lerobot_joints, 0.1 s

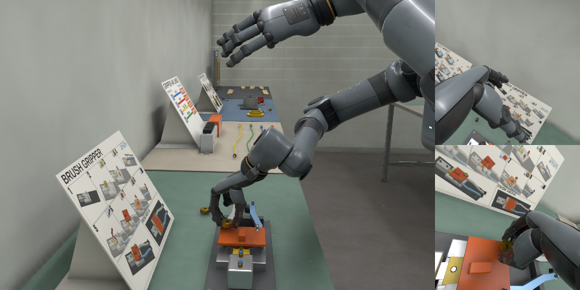R joints 49 44 -70 107 25 -91 103, 576 -113 84, -1 0 -100, 86 -51 -1, 22, tips 17 27 123, 25 66 125, 6 65 124, -14 43 57. L joints 77 57 -33 119 -127 89 -54, 540 2 500, 49 -68 -55, -80 -60 4, 96, tips 17 13 122, 29 -106 123, 6 -107 125, -18 -107 121. Torso joints 685. Base. Camera 599 853 505, 0 -97 -23, -100 0 0
{"right_j1.pos": 49.1, "right_j2.pos": 43.8, "right_j3.pos": -69.9, "right_j4.pos": 106.7, "right_j5.pos": 25.3, "right_j6.pos": -90.9, "right_j7.pos": 103.2, "right_grip.pos": 23, "right_thumb_x.pos": 17.3, "right_thumb_y.pos": 27.3, "right_thumb_z.pos": 123.4, "right_index_x.pos": 25.2, "right_index_y.pos": 65.8, "right_index_z.pos": 124.7, "right_middle_x.pos": 5.6, "right_middle_y.pos": 65.0, "right_middle_z.pos": 124.2, "right_ring_x.pos": -13.6, "right_ring_y.pos": 43.1, "right_ring_z.pos": 56.5, "left_j1.pos": 76.6, "left_j2.pos": 57.2, "left_j3.pos": -33.3, "left_j4.pos": 118.7, "left_j5.pos": -127.0, "left_j6.pos": 88.7, "left_j7.pos": -54.2, "left_grip.pos": 100, "left_thumb_x.pos": 16.8, "left_thumb_y.pos": 12.6, "left_thumb_z.pos": 122.0, "left_index_x.pos": 29.1, "left_index_y.pos": -106.0, "left_index_z.pos": 123.5, "left_middle_x.pos": 5.6, "left_middle_y.pos": -106.9, "left_middle_z.pos": 124.6, "left_ring_x.pos": -18.0, "left_ring_y.pos": -107.0, "left_ring_z.pos": 121.0, "t1.pos": 684.7, "forward.pos": 0.0, "left.pos": 0.0, "turn_left.pos": 0.0}

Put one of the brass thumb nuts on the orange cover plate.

{"right_j1.pos": 50.0, "right_j2.pos": 34.5, "right_j3.pos": -67.0, "right_j4.pos": 98.5, "right_j5.pos": 27.8, "right_j6.pos": -106.4, "right_j7.pos": 119.5, "right_grip.pos": 7, "right_thumb_x.pos": 17.8, "right_thumb_y.pos": 35.7, "right_thumb_z.pos": 121.4, "right_index_x.pos": 24.7, "right_index_y.pos": 60.3, "right_index_z.pos": 123.2, "right_middle_x.pos": 5.6, "right_middle_y.pos": 62.4, "right_middle_z.pos": 123.2, "right_ring_x.pos": -13.5, "right_ring_y.pos": 43.2, "right_ring_z.pos": 56.6, "left_j1.pos": 76.7, "left_j2.pos": 57.1, "left_j3.pos": -33.4, "left_j4.pos": 118.7, "left_j5.pos": -127.0, "left_j6.pos": 88.8, "left_j7.pos": -54.2, "left_grip.pos": 100, "left_thumb_x.pos": 16.8, "left_thumb_y.pos": 12.6, "left_thumb_z.pos": 122.0, "left_index_x.pos": 29.1, "left_index_y.pos": -105.9, "left_index_z.pos": 123.5, "left_middle_x.pos": 5.6, "left_middle_y.pos": -106.9, "left_middle_z.pos": 124.6, "left_ring_x.pos": -18.0, "left_ring_y.pos": -107.0, "left_ring_z.pos": 121.0, "t1.pos": 684.5, "forward.pos": 0.1, "left.pos": 0.0, "turn_left.pos": 0.0}
